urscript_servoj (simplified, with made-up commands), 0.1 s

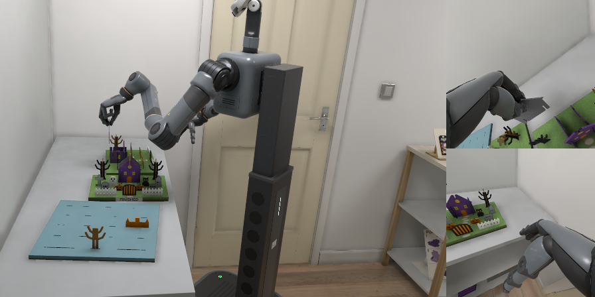R joints 26 72 -59 114 -135 27 -108, 431 -110 78, -10 52 -85, 99 2 -10, 96, tips 17 -13 122, 29 106 123, 6 107 125, -18 107 121. L joints 15 36 -25 118 0 -103 74, 544 288 218, 4 5 -100, -72 -69 -7, 0, tips 16 -40 123, 24 -53 125, 6 -54 124, -14 -43 56. Torso joints 808. Base. Camera -811 1639 764, 47 -82 -32, -85 -52 9
right: servoj([0.4532, 1.2493, -1.0297, 1.9943, -2.3565, 0.4700, -1.8796])
right: rq_move(0)
right: set_thumb([0.017, -0.013, 0.122])
right: set_index([0.029, 0.106, 0.123])
right: set_middle([0.006, 0.107, 0.125])
right: set_ring([-0.018, 0.107, 0.121])
left: servoj([0.2643, 0.6363, -0.4284, 2.0599, 0.0061, -1.8055, 1.2852])
left: rq_move(255)
left: set_thumb([0.016, -0.040, 0.123])
left: set_index([0.024, -0.053, 0.125])
left: set_middle([0.006, -0.054, 0.124])
left: set_ring([-0.014, -0.043, 0.056])
set_torso([0.808])
set_base([0.000, 0.000, 0.0000])

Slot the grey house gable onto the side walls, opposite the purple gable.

right: servoj([0.4523, 1.2493, -1.0290, 1.9957, -2.3577, 0.4704, -1.8786])
left: servoj([0.3420, 0.5783, -0.5370, 1.9578, -0.0293, -1.7772, 1.3448])
left: set_thumb([0.020, -0.067, 0.110])
left: set_index([0.023, -0.037, 0.118])
left: set_middle([0.006, -0.043, 0.118])
left: set_ring([-0.013, -0.043, 0.057])
set_base([0.000, 0.000, 0.0001])
